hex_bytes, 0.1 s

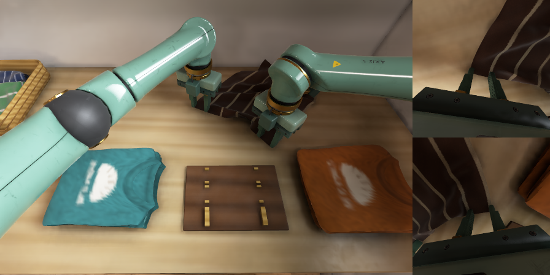R 165 440 315, 1 100 -1, 63 -1 -78, 35. L -18 441 438, 1 100 2, 89 0 -45, 33. Base. Head 0 54. Camera 1237, 0 81 58, 100 0 0

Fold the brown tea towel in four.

801800819800800800AF980580B81A800800800B3D800800800800800
